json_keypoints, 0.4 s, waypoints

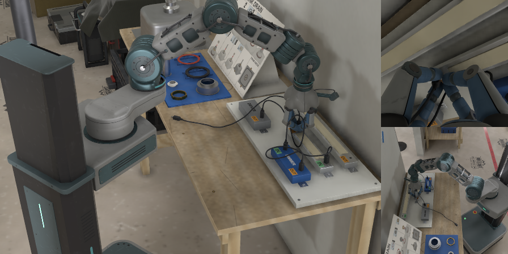R 531 -359 57, 12 9 -99, -94 33 -8, 8, tips 0 -18 155, 8 0 152, 0 9 152, -16 0 155. Base. Camera -936 -1148 1092, 65 55 -53, 63 -77 -2
{"arm": {"points": [517.4, -369.8, 176.1, 544.4, -363.5, 58.5, 518.5, -354.5, 56.3], "thumb": [0.0, -17.8, 154.8], "index": [7.5, 0.0, 151.6], "middle": [0.0, 8.7, 151.8], "ring": [-15.6, 0.0, 155.0]}, "base": [0.0, 0.0, 0.000]}

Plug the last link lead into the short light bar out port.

{"arm": {"points": [517.2, -370.0, 164.1, 540.7, -362.6, 46.2, 521.9, -356.0, 44.5], "thumb": [0.0, 12.1, 133.8], "index": [-27.5, 0.0, 118.6], "middle": [0.0, -27.2, 118.8], "ring": [27.3, 0.0, 117.0]}, "base": [0.0, 0.0, -0.001]}
